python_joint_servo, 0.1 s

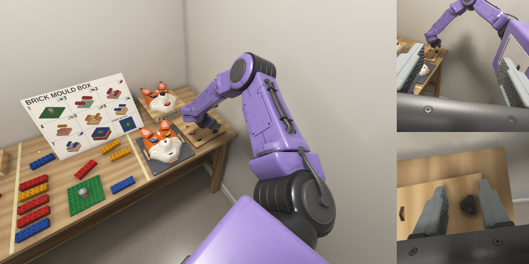R joints 117 38 10 85 64 75 119, 487 -557 77, -10 -70 -71, -99 14 0, 41. L joints 146 106 64 121 143 90 -84, 330 258 508, 0 -100 -7, -100 0 -1, 94. Torso joints 806. Base. Head -45 48. Camera 106 -55 700, 48 -47 -74, -70 -71 0
right.servo_j([2.040, 0.667, 0.174, 1.491, 1.117, 1.307, 2.079])
right.gripper.move(0.041)
left.servo_j([2.544, 1.848, 1.113, 2.108, 2.488, 1.578, -1.466])
left.gripper.move(0.094)
torso.move(0.806)
base.move(0.000, 0.000, 0.000)
head.move(-0.779, 0.837)

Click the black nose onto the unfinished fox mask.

right.servo_j([1.967, 0.662, 0.200, 1.450, 1.116, 1.284, 2.102])
right.gripper.move(0.037)
